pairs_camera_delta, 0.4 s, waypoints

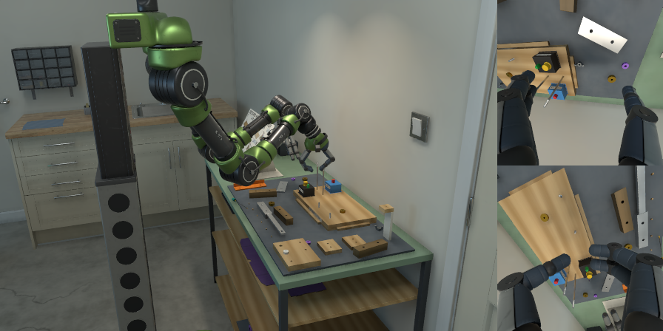R 260 21 1655, 3 94 33, -100 4 0, 24, tips 0 -21 130, 12 20 130, -12 20 131. L 194 -50 1910, 28 95 17, -7 -16 98, 126, tips 0 74 146, 12 -73 146, -12 -74 147. Base. Camera 778, -3 -94 -34

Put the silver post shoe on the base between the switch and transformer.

R: position x=+0 y=+0 z=+0 rotation rx=-0.1 ry=-0.1 rz=+0.2 grip=-1 thumb thumb_x=+0 thumb_y=-1 thumb_z=+0 index index_x=+0 index_y=+0 index_z=+0 middle middle_x=+0 middle_y=+0 middle_z=+0 | L: position x=-39 y=+23 z=+29 rotation rx=+11.4 ry=+11.7 rz=+17.5 index index_x=+0 index_y=-1 index_z=+0 middle middle_x=+0 middle_y=+0 middle_z=+0 | base forward=+0 left=+0 turn_left=+0.0
